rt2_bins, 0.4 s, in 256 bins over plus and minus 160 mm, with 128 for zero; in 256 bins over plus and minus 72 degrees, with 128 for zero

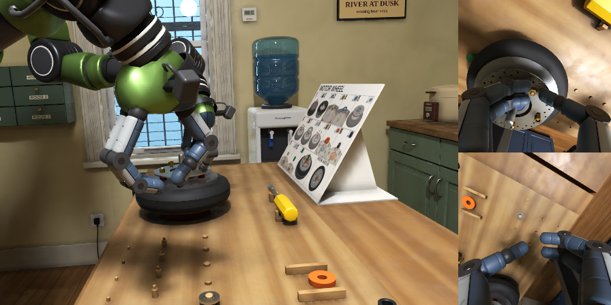R 444 -382 169, 0 0 -100, -85 -52 0, 16, tips 0 -17 130, 12 16 131, -12 16 131. L 485 -26 108, -1 1 -100, 37 -93 -1, 9, tips 0 14 129, 12 -13 131, -12 -13 131. Base. Camera 486 -800 284, 7 98 -18, 100 -8 -4

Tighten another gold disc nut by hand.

0 128 128 128 128 128 128 222 128 128 128 128 128 128 128 128 128 128 128 128 128 128 128 242 128 125 128 128 130 128 128 130 129 128 128 128
